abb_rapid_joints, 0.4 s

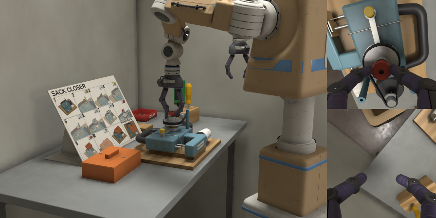R joints 117 20 -122 92 -66 24 99, 431 -217 248, 0 0 -100, 48 88 0, 47, tips 0 -32 146, 0 32 147. L joints 102 10 -126 80 -58 16 -5, 442 172 144, 0 0 -100, 97 23 0, 24, tips 0 20 146, 0 -20 146. Torso joints 601. Base. Camera -680 1214 512, 73 -65 -23, -67 -75 0
T_ROB_R: MoveAbsJ [116.6,19.9,-122.4,91.6,-66.4,23.8,98.6], vmax, fine, tool0;
T_ROB_R: g_MoveTo 47.1;
T_ROB_R: Set_thumb [0.0,-32.0,146.1];
T_ROB_R: Set_index [0.0,31.6,146.7];
T_ROB_L: MoveAbsJ [101.9,9.8,-125.9,80.2,-58.0,16.5,-5.1], vmax, fine, tool0;
T_ROB_L: g_MoveTo 23.6;
T_ROB_L: Set_thumb [0.0,20.1,145.7];
T_ROB_L: Set_index [0.0,-20.1,146.1];
Set_torso [601.4];
Set_base [0.0,0.0,0.0];

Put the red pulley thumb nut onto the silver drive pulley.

T_ROB_R: MoveAbsJ [116.6,20.0,-122.3,91.8,-66.4,23.7,98.7], vmax, fine, tool0;
T_ROB_R: g_MoveTo 47.3;
T_ROB_R: Set_thumb [0.0,-32.4,146.1];
T_ROB_R: Set_index [0.0,32.0,146.8];
T_ROB_L: MoveAbsJ [102.5,9.5,-127.2,80.9,-56.7,16.8,-55.7], vmax, fine, tool0;
T_ROB_L: g_MoveTo 9.0;
T_ROB_L: Set_thumb [0.0,5.0,139.8];
T_ROB_L: Set_index [0.0,2.5,137.3];
